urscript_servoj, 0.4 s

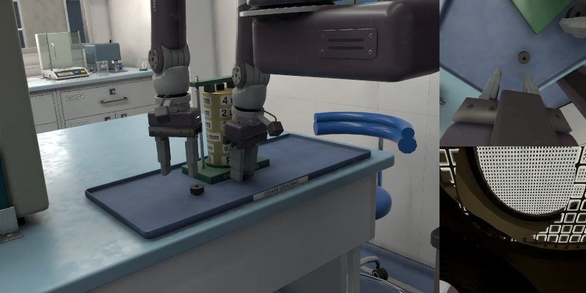R joints -33 59 31 85 43 -6 -20, 393 11 24, 16 3 -99, 17 -99 0, 31. L joints -3 39 49 83 1 8 -54, 398 171 71, 1 0 -100, -82 -57 -1, 48. Torso joints 863. Base. Camera -346 617 351, 77 -57 -27, -61 -79 -6
servoj([-0.5791, 1.0365, 0.5381, 1.4845, 0.7522, -0.0981, -0.3485]) # right
rq_move(170) # right
servoj([-0.0513, 0.6880, 0.8610, 1.4463, 0.0227, 0.1329, -0.9361]) # left
rq_move(124) # left
set_torso([0.863])
set_base([0.000, 0.000, 0.0000])

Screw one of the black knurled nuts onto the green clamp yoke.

servoj([-0.5786, 0.9873, 0.5362, 1.5298, 0.7320, -0.0904, -0.3720]) # right
rq_move(207) # right
servoj([-0.0515, 0.6874, 0.8616, 1.4472, 0.0225, 0.1318, -0.9358]) # left
set_base([0.000, 0.000, -0.0002])
